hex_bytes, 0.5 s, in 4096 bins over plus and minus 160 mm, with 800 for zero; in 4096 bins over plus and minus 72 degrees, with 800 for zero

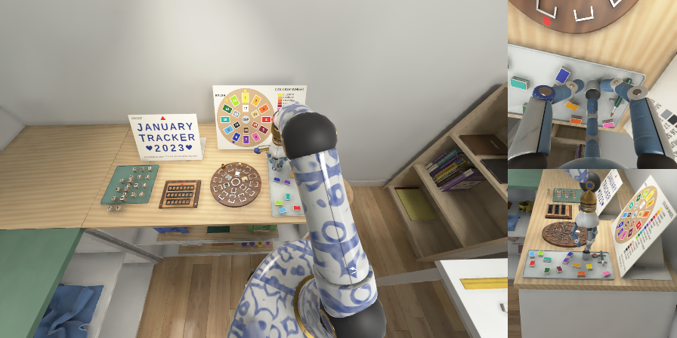R 100 687 503, 0 100 -1, 27 1 96, 29, tips 0 -23 147, 19 11 147, -19 11 147. Base. Camera 745, 0 82 57, 100 0 0

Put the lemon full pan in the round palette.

46E9DA8BA8037FC837C9F800800800800800800800800800800800800
